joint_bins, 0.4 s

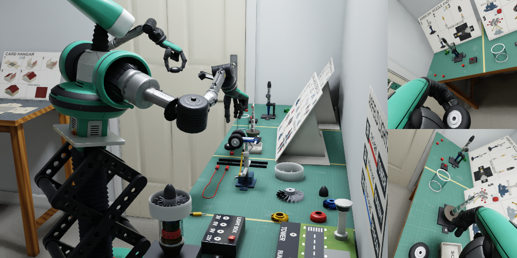R joints 52 69 -38 122 69 -70 21, 485 -229 134, -1 0 -100, 91 41 -1, 56, tips 15 11 125, 24 82 125, 6 82 125, -10 40 66, -21 39 60. L joints 89 68 -56 121 79 -83 35, 478 216 267, 0 -2 -100, -96 26 -1, 41, tips 15 -18 124, 24 -74 125, 6 -74 125, -10 -43 56, -22 -42 51. Torso joints 232. Base. Camera -533 -1644 617, 49 82 -29, 86 -52 -2

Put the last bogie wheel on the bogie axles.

110 127 120 119 121 154 109 149 128 128 128 128 128 128 128 128 128 128 128 128 128 128 128 128 128 128 128 128 128 128 70 128 128 128 128 128 128 128 128 128 128 128 128 128 128 128 128 128 128 128
